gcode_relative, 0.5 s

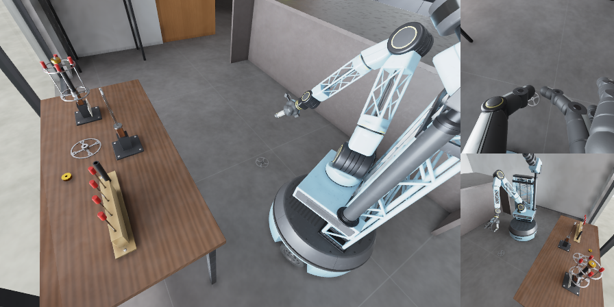R 594 -231 541, 64 -5 -77, -7 -100 1, 9, tips 0 -17 176, 30 115 165, 0 15 178, -30 115 165. Base. Camera 53 849 1422, 44 -49 -75, -71 -70 5

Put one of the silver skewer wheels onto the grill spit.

G91 G1 X-0.9 Y10.0 Z-109.3 A-0.2 B0.2 C-4.6 S44.1
M100 (thumb) 0.0 -7.3 0.0
M100 (index) 0.0 4.3 -3.3
M100 (middle) 0.0 7.1 -0.2
M100 (ring) 0.0 4.0 -3.3
